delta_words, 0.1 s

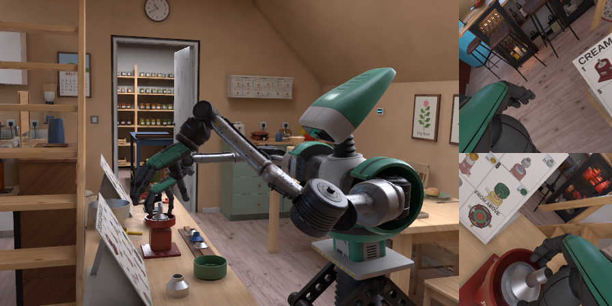R -255 439 1642, -2 100 0, -91 -1 -42, 58, tips 15 10 125, 24 83 126, 7 82 126, -10 41 60, -22 40 55. L -155 237 1010, 0 100 0, 96 0 27, 96, tips 15 12 123, 21 -106 124, 4 -106 125, -13 -107 122, -28 -104 102. Base. Camera 598, 0 12 99, 100 -2 0

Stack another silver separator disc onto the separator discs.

R right 3 up 43 tipaway 0 open 11t500495500i500506500m500507500r500500501l500500502 L right 0 B500500500
